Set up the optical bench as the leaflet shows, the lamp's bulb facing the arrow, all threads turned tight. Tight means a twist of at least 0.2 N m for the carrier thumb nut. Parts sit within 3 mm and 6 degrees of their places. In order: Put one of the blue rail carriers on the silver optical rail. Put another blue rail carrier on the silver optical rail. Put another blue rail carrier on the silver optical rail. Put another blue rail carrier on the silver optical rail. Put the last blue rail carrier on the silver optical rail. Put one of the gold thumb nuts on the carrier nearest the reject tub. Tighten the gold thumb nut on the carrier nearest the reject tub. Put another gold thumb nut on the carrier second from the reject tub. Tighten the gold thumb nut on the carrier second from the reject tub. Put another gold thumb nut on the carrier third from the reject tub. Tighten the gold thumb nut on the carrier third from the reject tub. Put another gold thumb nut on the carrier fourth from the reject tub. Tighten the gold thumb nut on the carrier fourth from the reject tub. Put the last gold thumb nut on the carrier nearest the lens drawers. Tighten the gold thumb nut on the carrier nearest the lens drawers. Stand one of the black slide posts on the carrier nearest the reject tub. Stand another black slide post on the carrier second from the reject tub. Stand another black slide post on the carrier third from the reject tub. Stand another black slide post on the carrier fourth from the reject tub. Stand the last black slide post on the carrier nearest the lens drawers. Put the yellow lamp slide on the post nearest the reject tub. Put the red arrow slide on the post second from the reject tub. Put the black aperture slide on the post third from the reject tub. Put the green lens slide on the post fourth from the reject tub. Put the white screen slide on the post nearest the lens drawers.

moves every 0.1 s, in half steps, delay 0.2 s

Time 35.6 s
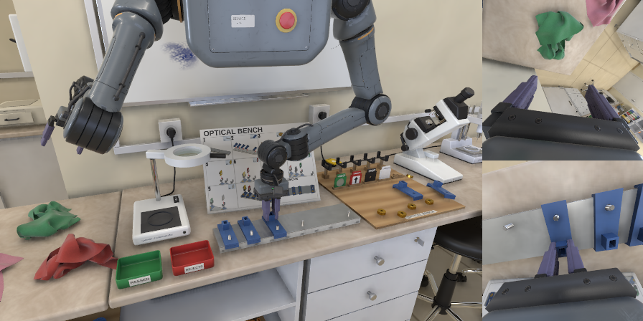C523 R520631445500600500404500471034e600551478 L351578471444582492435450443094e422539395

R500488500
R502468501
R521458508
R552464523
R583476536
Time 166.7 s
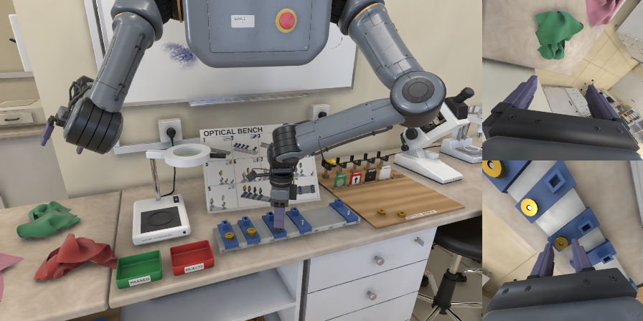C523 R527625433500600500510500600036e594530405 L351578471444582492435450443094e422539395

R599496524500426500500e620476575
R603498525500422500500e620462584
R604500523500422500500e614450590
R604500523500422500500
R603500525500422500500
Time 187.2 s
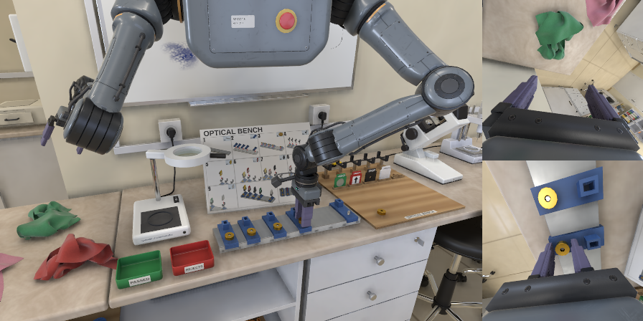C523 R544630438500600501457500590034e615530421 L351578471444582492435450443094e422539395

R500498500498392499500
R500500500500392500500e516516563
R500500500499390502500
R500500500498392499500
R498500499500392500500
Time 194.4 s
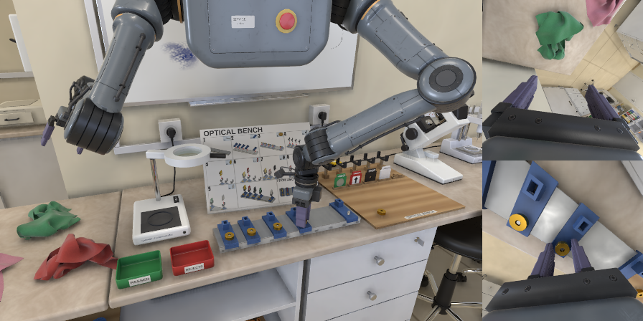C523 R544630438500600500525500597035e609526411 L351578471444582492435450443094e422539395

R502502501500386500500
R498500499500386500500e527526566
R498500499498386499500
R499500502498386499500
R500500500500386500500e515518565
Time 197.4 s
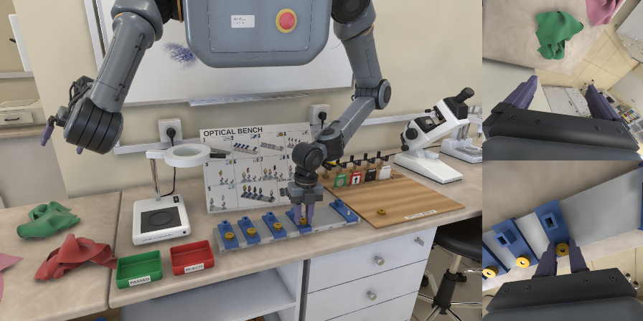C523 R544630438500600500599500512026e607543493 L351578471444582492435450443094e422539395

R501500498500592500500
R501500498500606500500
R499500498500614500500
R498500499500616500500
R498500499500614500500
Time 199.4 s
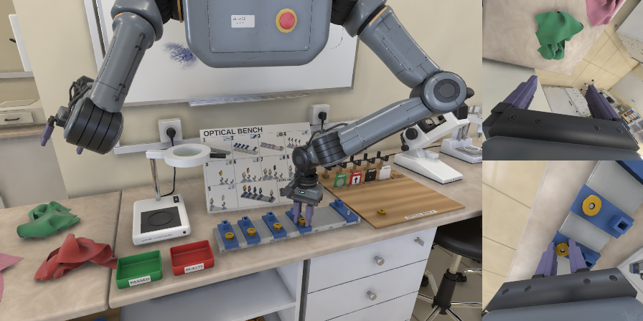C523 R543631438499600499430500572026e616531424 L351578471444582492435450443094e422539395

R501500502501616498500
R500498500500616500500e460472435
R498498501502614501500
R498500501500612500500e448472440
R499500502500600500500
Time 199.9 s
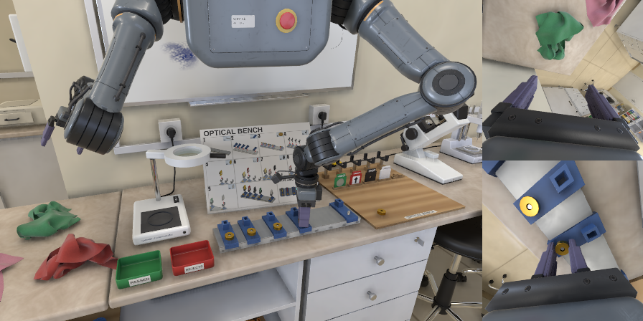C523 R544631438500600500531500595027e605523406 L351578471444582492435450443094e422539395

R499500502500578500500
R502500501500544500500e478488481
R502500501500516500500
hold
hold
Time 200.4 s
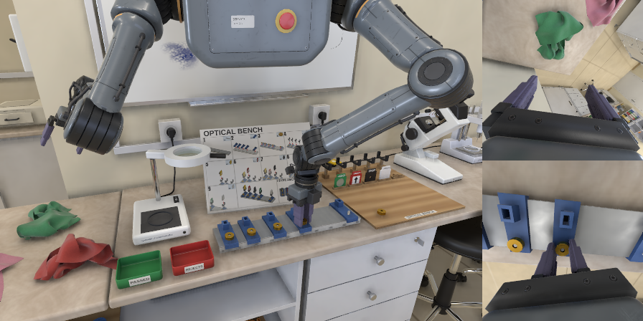C523 R544631438500600500585500553026e597519398 L351578471444582492435450443094e422539395

R500498500501500498510
hold
R500500500500500500500
hold
hold
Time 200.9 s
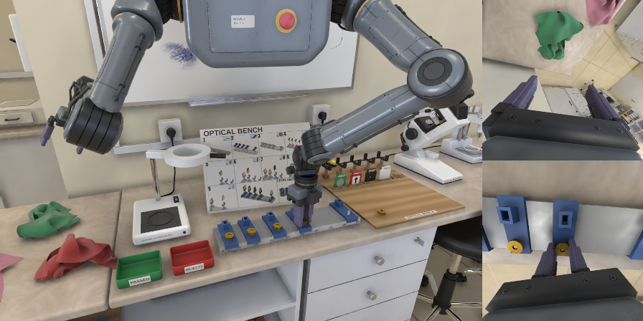C523 R544631438500600500585500552026e596519398 L351578471444582492435450443094e422539395

hold
R500496500
R502480501500496500500
R506466502500486500500
R515472504500464500500
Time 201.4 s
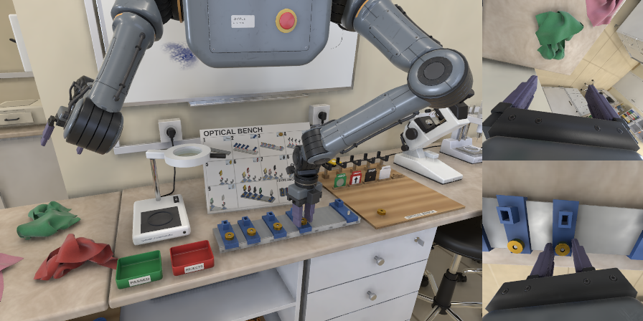C523 R544630438500600500585500553036e597518397 L351578471444582492435450443094e422539395

R525486507500442500500e561504540
R530492511500428500500e590518573
R532494511500420500500e599522599
R537496510500420500500e584510592
R537496510500420500500e564496574
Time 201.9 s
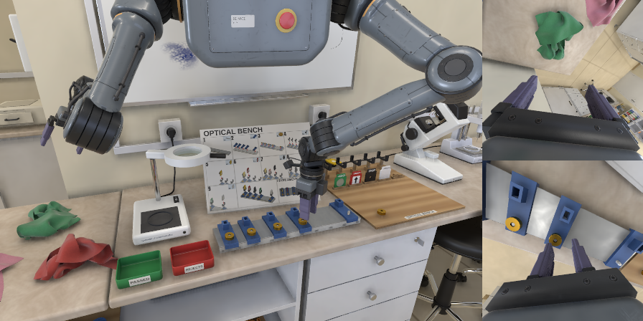C523 R549624440500600500550500586036e616520412 L351578471444582492435450443094e422539395

R535498510498420499500e554492565
R537500510498420499500
R537500510500420500500
R537500510499422502500
R536500512499422502500
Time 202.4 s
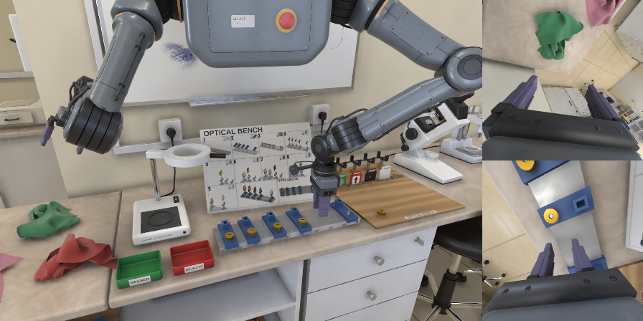C523 R560624443501600500475500597036e631518430 L351578471444582492435450443094e422539395

R538500513500420500500
R537500510500420500500
R537500510500420500500
R537500510498420499500
R537500510498422499500
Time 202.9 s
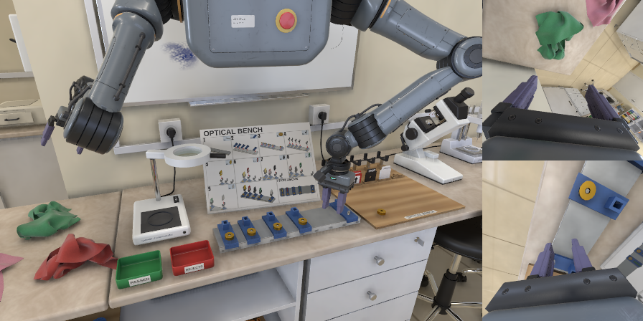C523 R570624446500600500414500552036e640511444 L351578471444582492435450443094e422539395

R537500510500422500500
R539500511500420500500
R539500511500420500500
R539500511500420500500
R537500510500420500500
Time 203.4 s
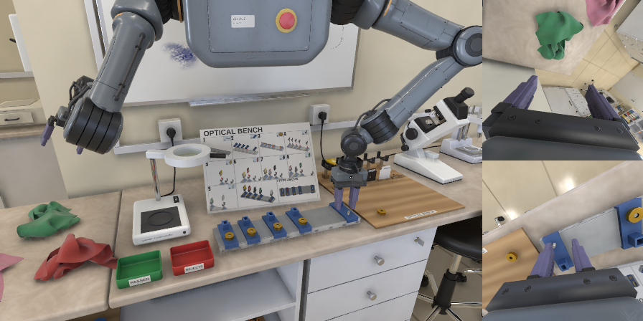C523 R581624449500600500403500477036e645505455 L351578471444582492435450443094e422539395

R537500510500420500500
R536500512500420500500
R536500512500420500500
R536500512500420500500
R539500511500420500500
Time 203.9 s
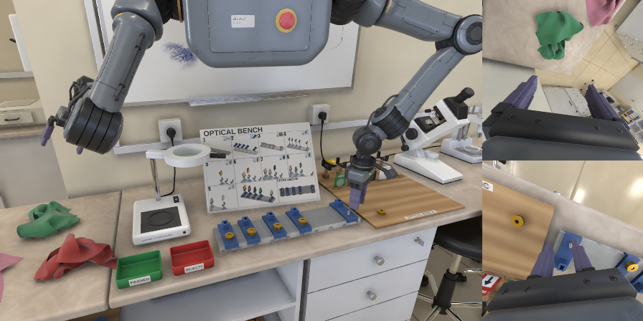C523 R591624452500600500446500416036e647498463 L351578471444582492435450443094e422539395

R539500511500420500500
R537500510500420500500
R537500510500420500500
R537502510500420500508
R537506510500420500500
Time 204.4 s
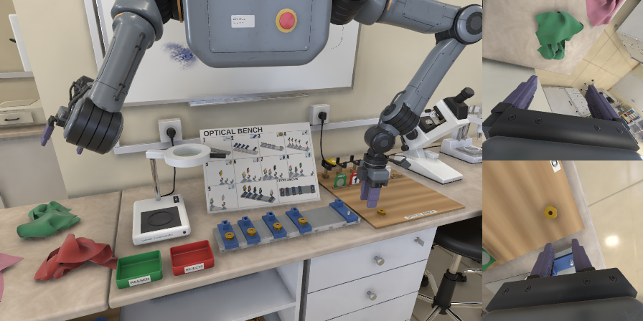C523 R601624454500600500521500402036e649492468 L351578471444582492435450443094e422539395

R535506510500422500500
R535508510500422500500
R532508511500426500500
R524506509500442500500
R515504504500460500500
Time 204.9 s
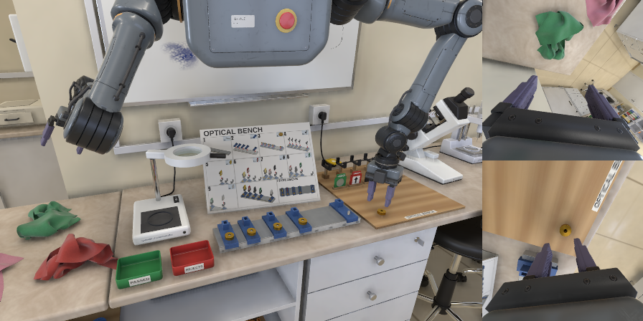C523 R611625457500600500582500443044e649489471 L351578471444582492435450443094e422539395

R508502502500480500500
hold
hold
R500500500
R500504500
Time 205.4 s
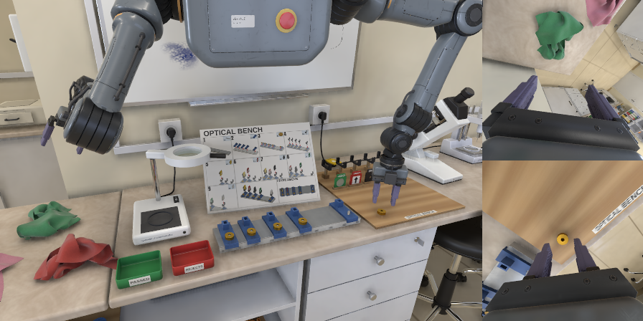C523 R614626458500600500594500466044e649488471 L351578471444582492435450443094e422539395

R500524500
R500542500
R499546498
R500536500
R500520500
hold
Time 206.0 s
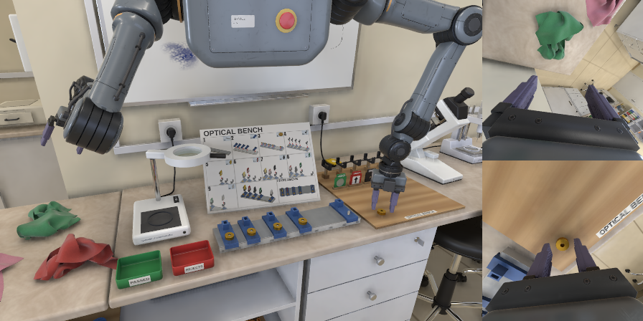C523 R614635458500600500594500465044e648496467 L351578471444582492435450443094e422539395

R500500500
R500500500500500500460
R500500500500500500460
R501500498500500500460
hold
hold
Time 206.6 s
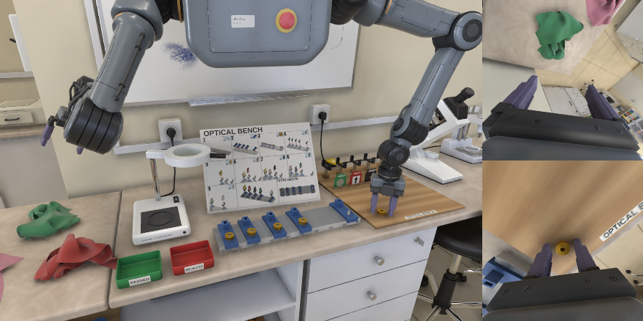C523 R614636458500600500594500465044e647497467 L351578471444582492435450443094e422539395

R500500500500500500470
hold
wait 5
R492484500500486500500
R480468497500468500500
R467464491500446500500
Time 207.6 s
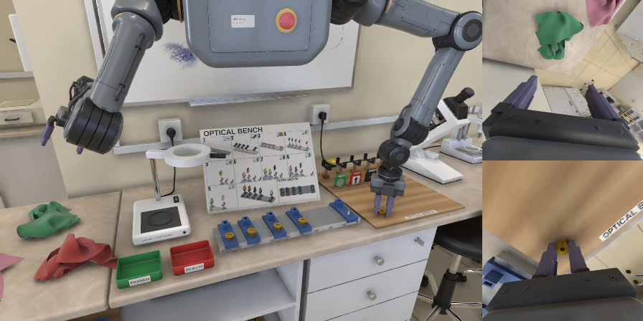C523 R614636458500600500594500467026e648496467 L351578471444582492435450443094e422539395

R454466487500430500500
R446470485500422500500
R446474485500418500500
R444482486500418500500
R440488485500418500500
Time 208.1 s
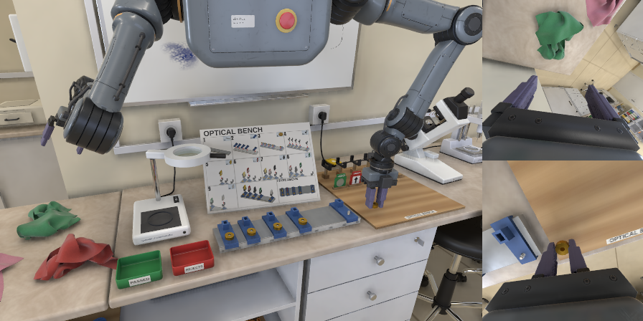C523 R603626455500600500596500526026e648494468 L351578471444582492435450443094e422539395

R438494483500420500500
R440498483499424502500
R454500487499440502500
R469500493502460501500
R485500496500480500500
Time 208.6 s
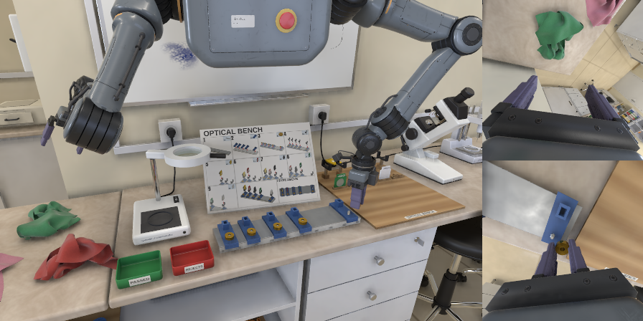C523 R587624451500600499553501585026e646503464 L351578471444582492435450443094e422539395

R494500498500494500500
hold
hold
R502510501
R502518501
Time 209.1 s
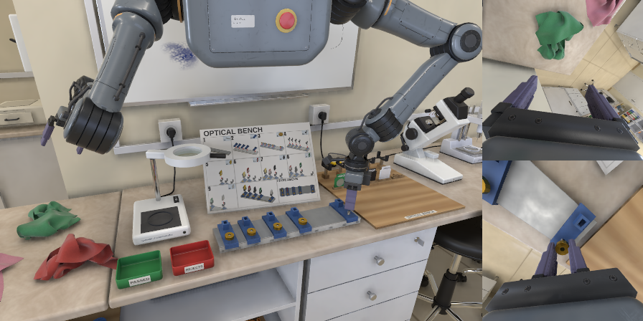C523 R584624450500600500541500591026e645505463 L351578471444582492435450443094e422539395

R500518500
R500516500
R500514500
R502512501500498500500
hold
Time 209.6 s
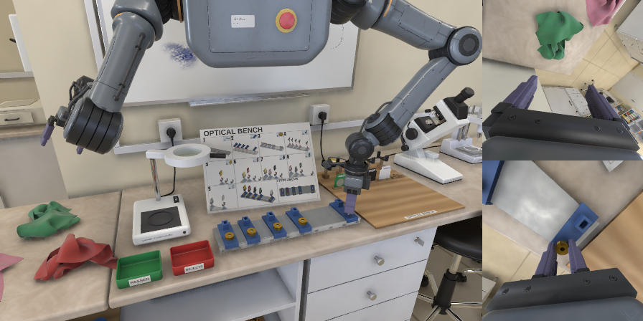C523 R584628450500600500541500591026e644508462 L351578471444582492435450443094e422539395

R500504500
hold
hold
R500504500500532500500
R500504500500564500500
R500504500500588500500
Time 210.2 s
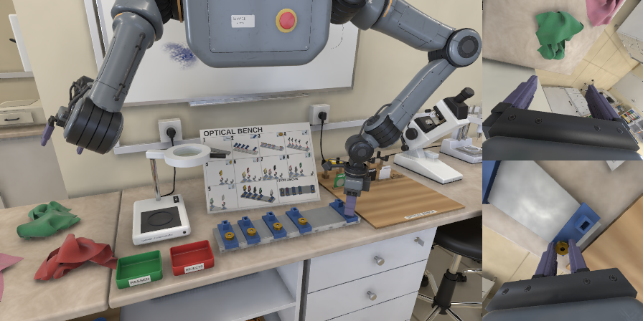C523 R584629450500600500549500587026e644508461 L351578471444582492435450443094e422539395

R501504502500602500500
R501504502500610500500
R501504502501612498500
R501504502501610498500
R501504502500610500500
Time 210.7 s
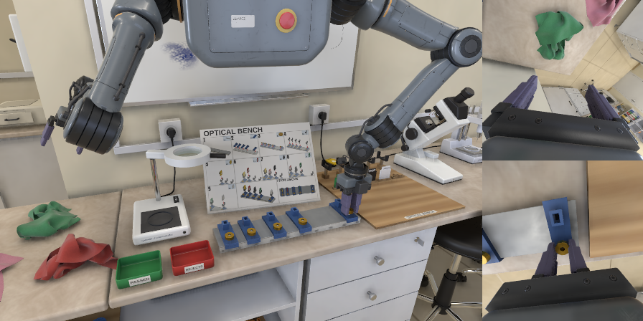C523 R584629450500600500599500511026e644508458 L351578471444582492435450443094e422539395

R503504503500610500500
R503504503500610500500
R504502501501612498500
R504502501501612498500
R504502501500610500500
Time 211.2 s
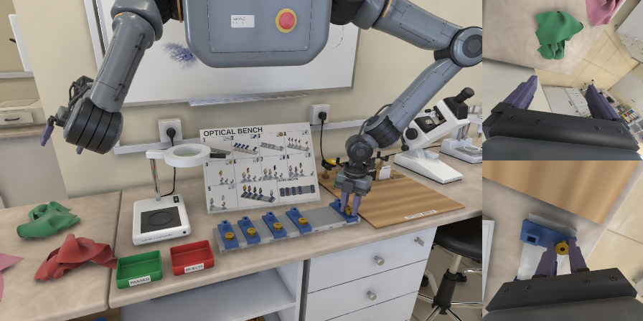C523 R583629450500600500560500420026e644507454 L351578471444582492435450443094e422539395

R504502501500610500500
R504502501499612498500
R504502499499612498500
R504502499500610500500
R504502499500610500500
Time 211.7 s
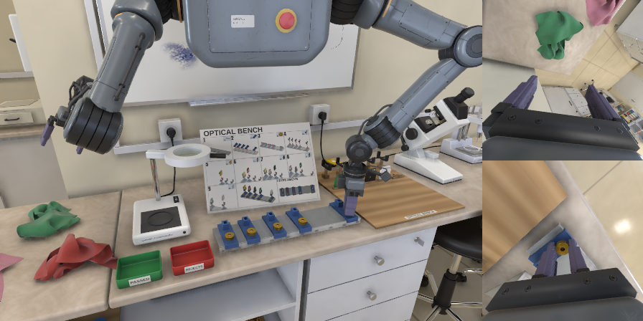C523 R583629450500600500460500408026e643506448 L351578471444582492435450443094e422539395

R504502499499610498500e497500482
R504502499498610499500e498500491
R504502499500610500500e501498498
R502502499501612498500e499502502
R502502499500612500500e500500500
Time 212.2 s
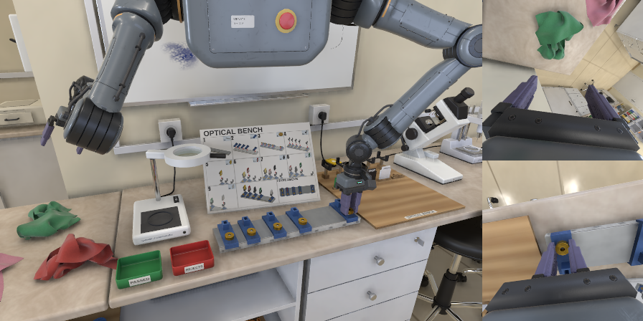C523 R584630451500600500401500488026e642506445 L351578471444582492435450443094e422539395

R502502499500610500500e499502502
R502502499498610499500e500500500
R502502499500610500500e500500500
R501502498500610500500
R501502498500608500500
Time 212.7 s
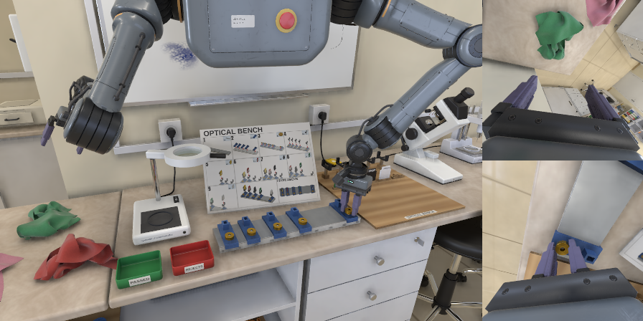C523 R584630451500600500441500580026e642506445 L351578471444582492435450443094e422539395

R501502498500594500500
R500502500498576499510
R500502500500544500509
R500502500500514500500
hold
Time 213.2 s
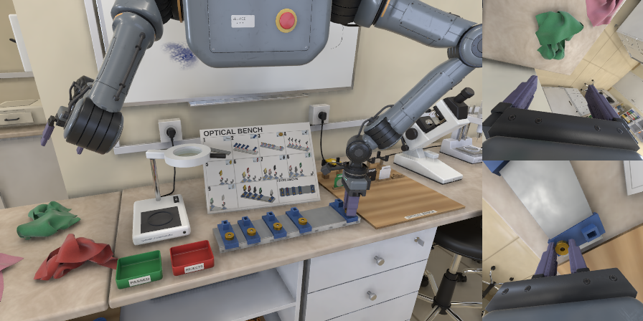C523 R584630450500600500512500599026e641505438 L351578471444582492435450443094e422539395

hold
R500500500
hold
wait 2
R501500498500470500500e503502518
R500500500500436500500
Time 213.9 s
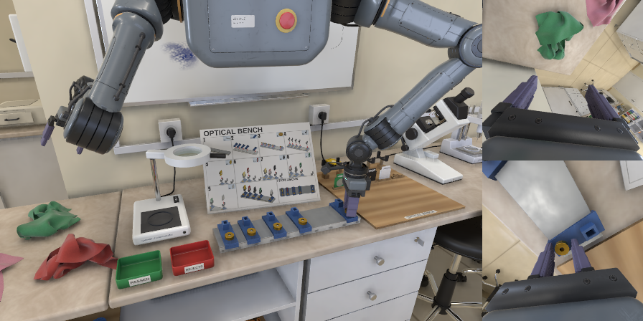C523 R584630450500600500513500599035e641505438 L351578471444582492435450443094e422539395

R501500502500412500500
R500500500500398500500
R500500500500392500500
R498500499500392500500
R500500500500392500500
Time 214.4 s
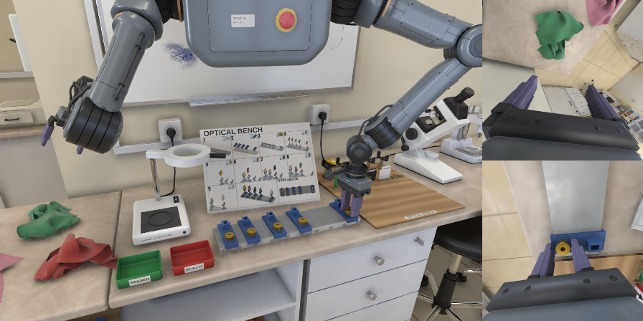C523 R584630450500600500444500583035e642506446 L351578471444582492435450443094e422539395

R500500500500390500500
R500500500500392500500
R500500500500392500500
R500500500500390500500
R500500500500390500500
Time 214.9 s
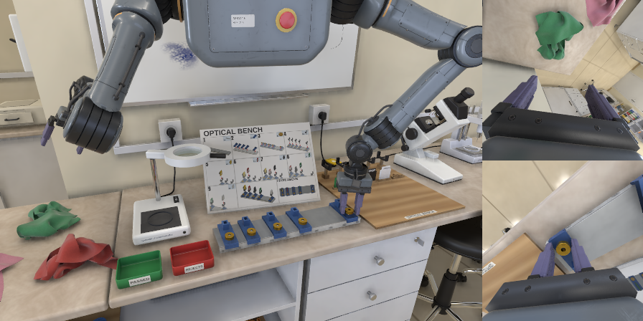C523 R584630450500600500400500493035e643507452 L351578471444582492435450443094e422539395

R500500500500392500500
R500500500500392500500
R498500499500392500500
R498500499500390500500
R500500500500390500500
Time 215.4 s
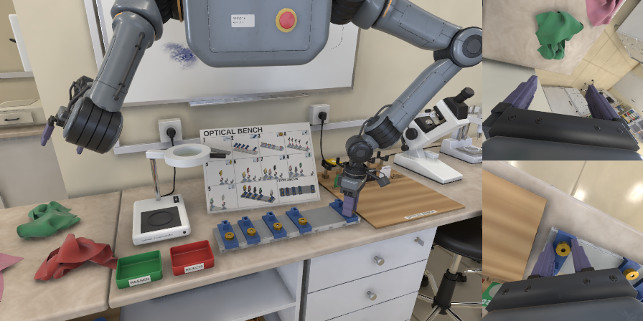C523 R584630450500600500456500410035e644507457 L351578471444582492435450443094e422539395

R500500500500392500500
R500500500500392500500
R500500500500390500500
R500500500500390500500
R500500500500392500500
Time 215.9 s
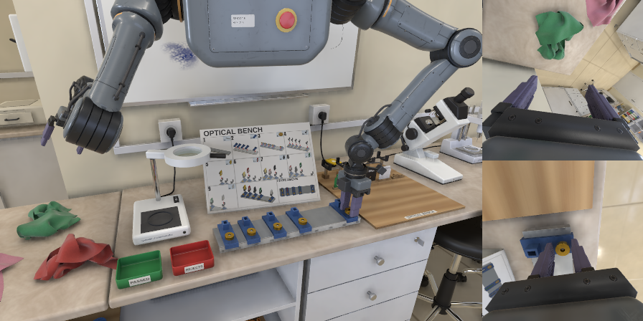C523 R584630450500600500556500417035e644508460 L351578471444582492435450443094e422539395

R500500500500392500500
R500500500500390500500
R500500500500390500500
R500500500500392500500
R500500500500392500500
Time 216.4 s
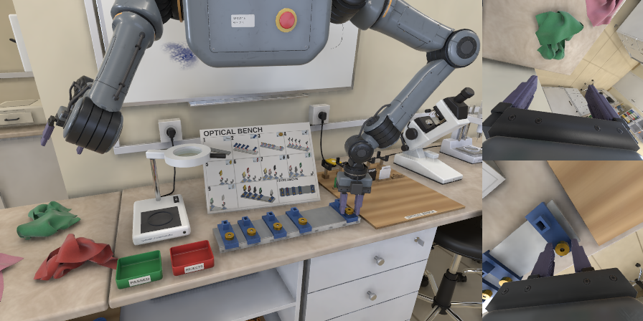C523 R584630450500600500600500507035e643509464 L351578471444582492435450443094e422539395

R499500502500394500500
R500500500500406500500
R500500500500426500466
R500500500500458500500
R500500500500486500500
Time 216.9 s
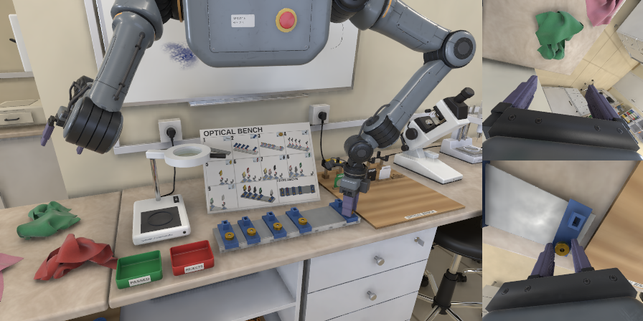C523 R584630451500600500557500582035e643509466 L351578471444582492435450443094e422539395

hold
hold
hold
hold
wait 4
R501500502
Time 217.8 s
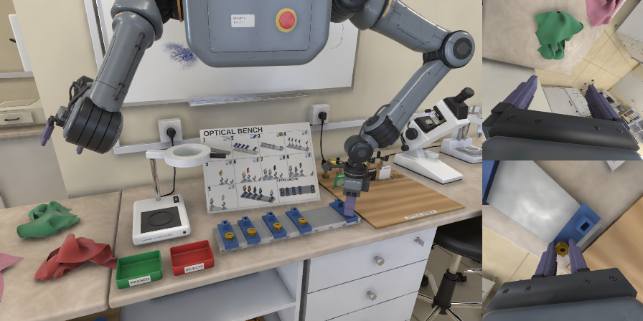C523 R584630450500600500541500591026e643509466 L351578471444582492435450443094e422539395

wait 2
R501500502500530500500
R501500502500564500500
R501500502500588500500
R501500502500602500500
R501500502500610500500e501500496
R501500502500610500500
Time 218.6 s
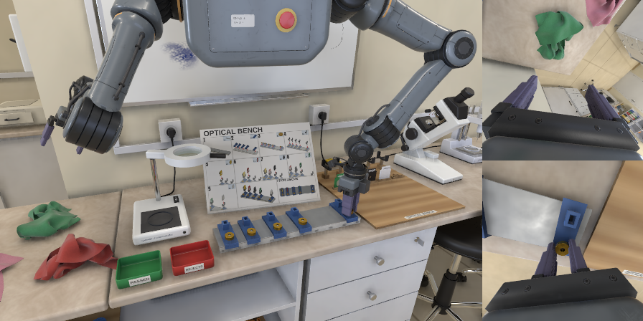C523 R584630450500600500580500559026e643509465 L351578471444582492435450443094e422539395

R501500502500610500500
R501500502500610500500
R501500502501610498500
R501500502501610498500
R501500502500610500500
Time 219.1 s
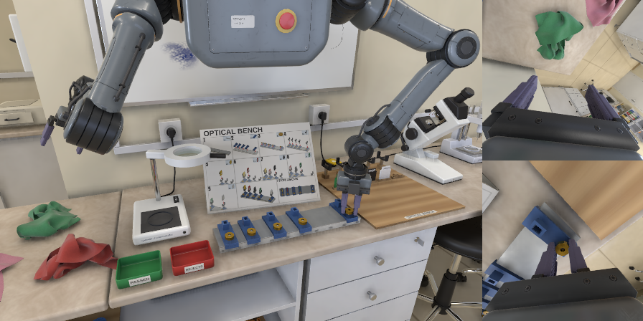C523 R584630450500600500587500450026e644508462 L351578471444582492435450443094e422539395

R501500502500608500500
R501500502501608498500
R501500502501610498500
R501500502500610500500
R501500502500610500500
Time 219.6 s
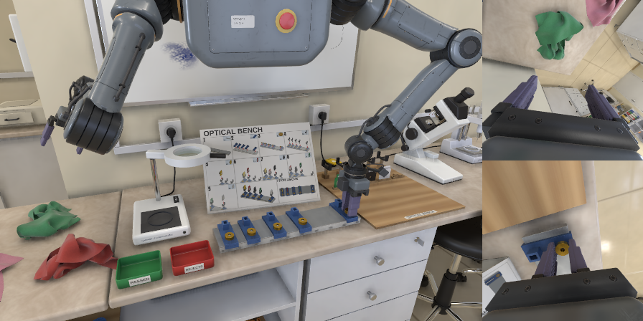C523 R584630450500600500511500401026e644508459 L351578471444582492435450443094e422539395

R501500502500610500500
R501500502500608500500
R501500502500608500500
R501500502500610500500
R501500502500610500500
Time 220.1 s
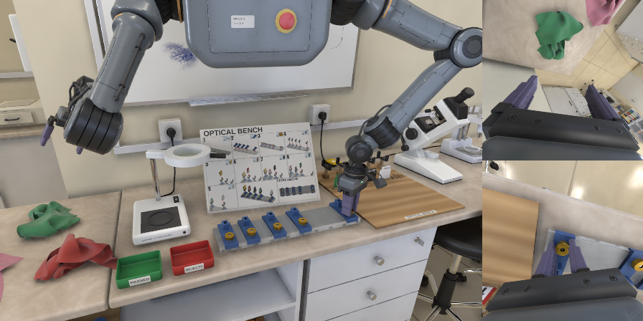C523 R584630450500600500414500449026e644507454 L351578471444582492435450443094e422539395

R501500502500610500500
R501500502500610500500
R501500502500608500500
R501500502500608500500e497498481
R501500502500610500500
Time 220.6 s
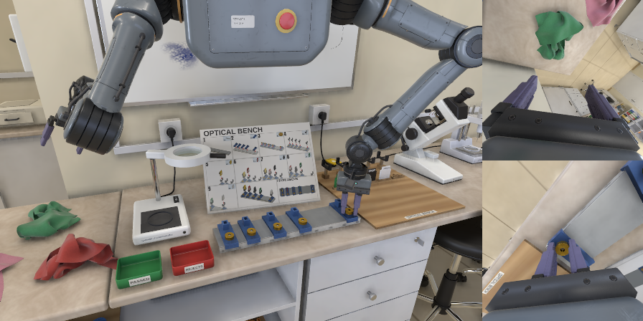C523 R584630450500600500413500550026e643507448 L351578471444582492435450443094e422539395

R501500502500610500500
R501500502501606498500
R501500502501594498500
R501500502500574500510e494498477
R501500502500542500508
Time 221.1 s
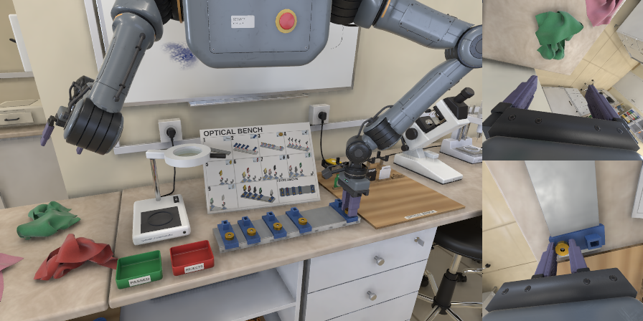C523 R584630450500600500495500600026e641506440 L351578471444582492435450443094e422539395

hold
R501500502500502500500
hold
hold
hold
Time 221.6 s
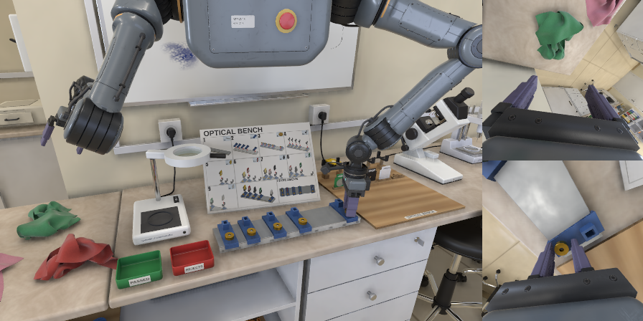C523 R584630451500600500514500599034e641506439 L351578471444582492435450443094e422539395

hold
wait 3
R499500498
hold
hold
hold
